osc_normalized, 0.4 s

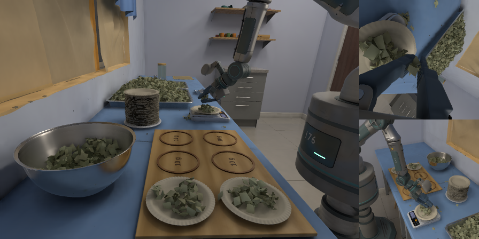R 445 -476 106, 51 -59 -63, 41 -47 78, 10. Base. Camera 617 531 342, -6 -94 -33, -100 5 3

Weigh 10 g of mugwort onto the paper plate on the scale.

[0.006, -0.008, 0.006, 0.333, 0.292, 0.003, 0.29, 0.000, 0.000, 0.000]
